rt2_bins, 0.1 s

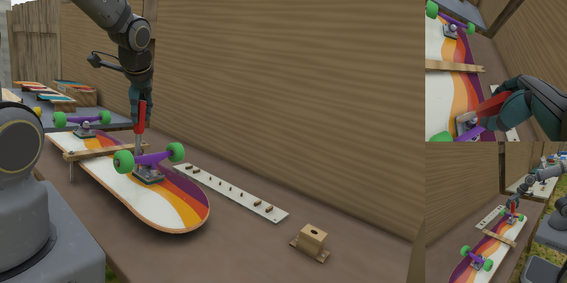R 367 154 236, -1 0 -100, 80 60 -1, 39, tips 12 14 105, 18 65 106, 4 65 105. Base. Camera 33 -398 377, 72 64 -28, 68 -72 14

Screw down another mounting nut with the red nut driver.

0 128 128 128 128 128 170 132 128 128 128 128 128 128 128 128 128 128 128 128
